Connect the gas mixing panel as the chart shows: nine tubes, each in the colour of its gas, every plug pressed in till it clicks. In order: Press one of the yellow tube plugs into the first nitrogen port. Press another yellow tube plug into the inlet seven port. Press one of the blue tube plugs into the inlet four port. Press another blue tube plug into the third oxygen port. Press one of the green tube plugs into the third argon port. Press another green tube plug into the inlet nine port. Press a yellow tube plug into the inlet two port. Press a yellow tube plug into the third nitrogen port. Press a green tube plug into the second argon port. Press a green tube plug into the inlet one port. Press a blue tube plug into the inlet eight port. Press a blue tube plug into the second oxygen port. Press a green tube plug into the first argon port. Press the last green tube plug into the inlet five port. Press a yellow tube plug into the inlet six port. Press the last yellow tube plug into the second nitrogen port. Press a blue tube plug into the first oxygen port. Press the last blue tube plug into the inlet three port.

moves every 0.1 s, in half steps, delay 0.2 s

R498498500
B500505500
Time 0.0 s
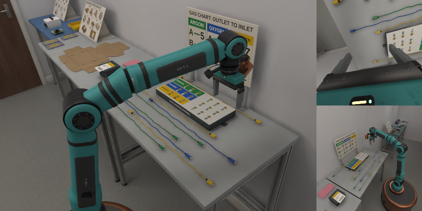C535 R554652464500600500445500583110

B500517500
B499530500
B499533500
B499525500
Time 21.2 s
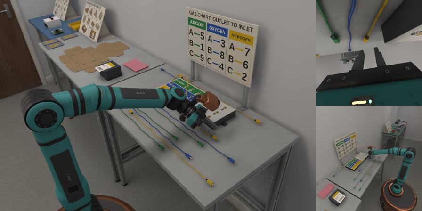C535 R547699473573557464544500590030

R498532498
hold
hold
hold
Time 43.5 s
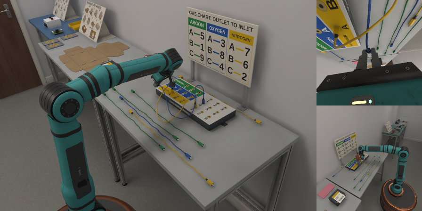C535 R483682558462584540428501431013

R575462482467462456500
R573468484469462454500
R575474484471460452500
R575482484475460451500
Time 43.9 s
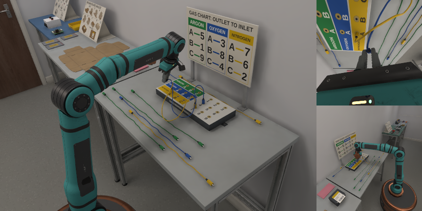C535 R495675555478596515445501416013

R575488484477460449500
R575492482481460447500
R575496482485460447500
R575500482487460447500
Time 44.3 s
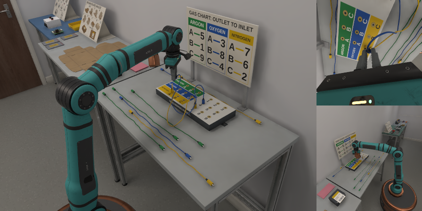C535 R508673552503600499466500406013

R575506484491460446500
R569524486493460444500
R561546488497462446500
R542568492499468456500
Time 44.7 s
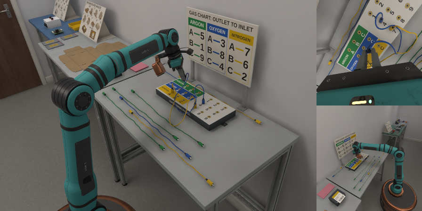C535 R521673550534594496488500401013

R522580495500476468500
R508578496501482480500
R500562498501488488500
R498538496
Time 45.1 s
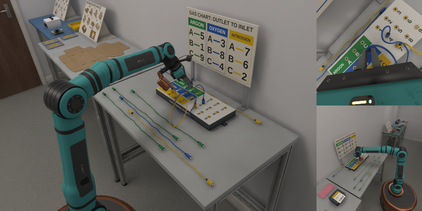C535 R528684548555583502505500400013

R498518498
hold
hold
R498498498500500498500
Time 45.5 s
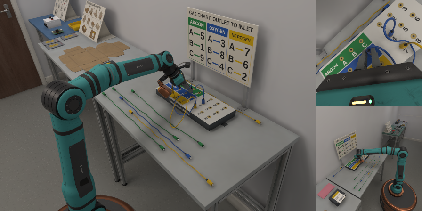C535 R528690548558581505509500400013

hold
hold
hold
R502508496
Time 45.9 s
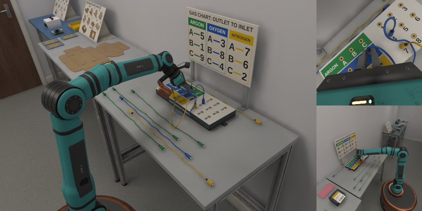C535 R528691548559581505509500400013

R502518496
R502524496
R500524498
R500522498
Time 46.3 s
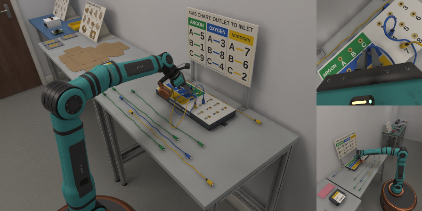C535 R528693548559581505509500400013

R500520498
R500522498
R500524498500500502500
R500522498
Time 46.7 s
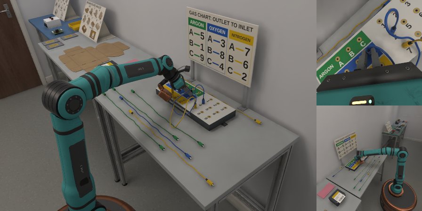C535 R528695548560580505509500400013

hold
hold
R500504498
R500496498
R500494498
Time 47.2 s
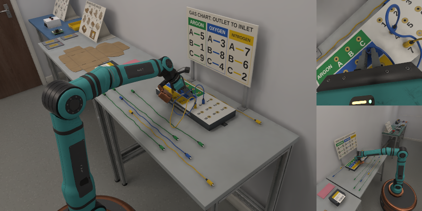C535 R528697548560580505509500400013

hold
hold
R500494496500500500513
hold
